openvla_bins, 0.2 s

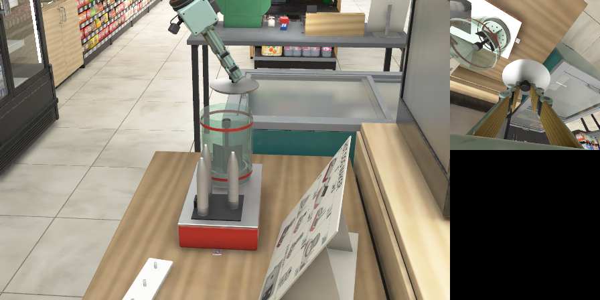R 24 -226 1592, 51 72 47, -25 -40 88, 29. Camera 774, -1 -91 -41

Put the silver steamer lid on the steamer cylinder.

136 123 97 128 127 127 0
